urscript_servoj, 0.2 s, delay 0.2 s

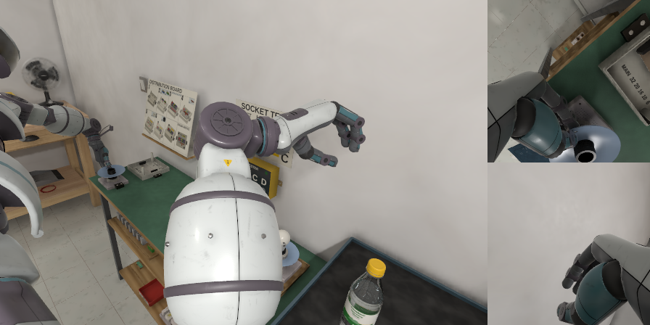R joints 53 66 -4 137 18 -81 54, 649 -431 562, 72 -25 -65, 61 -23 76, 25, tips 21 35 153, 30 80 155, 6 81 155. L joints 71 81 -84 49 136 -87 46, 455 761 64, -1 -96 -29, 2 -29 96, 0, tips 21 -49 153, 33 -66 155, 8 -67 153. Torso joints 499. Base. Camera 190 -689 772, 57 69 -45, 78 -62 4
servoj([0.9252, 1.1578, -0.0779, 2.3829, 0.3221, -1.4216, 0.9499]) # right
rq_move(202) # right
set_thumb([0.021, 0.035, 0.153]) # right
set_index([0.030, 0.080, 0.155]) # right
set_middle([0.006, 0.081, 0.155]) # right
servoj([1.2432, 1.4106, -1.4619, 0.8607, 2.3706, -1.5141, 0.8015]) # left
rq_move(255) # left
set_thumb([0.021, -0.049, 0.153]) # left
set_index([0.033, -0.066, 0.155]) # left
set_middle([0.008, -0.067, 0.153]) # left
set_torso([0.499])
set_base([0.000, 0.000, 0.0000])

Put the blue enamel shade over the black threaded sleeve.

rq_move(201) # right
set_thumb([0.022, 0.035, 0.154]) # right
set_index([0.030, 0.081, 0.155]) # right
set_middle([0.006, 0.080, 0.155]) # right
servoj([1.2357, 1.4049, -1.4606, 0.8549, 2.3724, -1.5097, 0.7974]) # left
set_thumb([0.021, -0.048, 0.153]) # left
set_index([0.033, -0.067, 0.154]) # left
set_middle([0.008, -0.068, 0.153]) # left
set_base([0.000, 0.000, 0.0001])
